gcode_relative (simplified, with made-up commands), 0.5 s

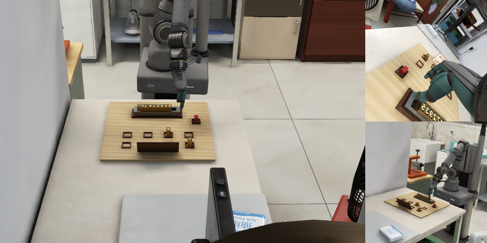R 431 86 78, 1 0 -100, 100 6 1, 27, tips 13 12 105, 13 67 105, 6 37 61. Camera 1970 111 1000, -84 -1 -55, -3 100 3

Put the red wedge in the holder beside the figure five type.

G91 G1 X14.8 Y33.7 Z-15.5 A0.0 B0.0 C0.0 S27.0
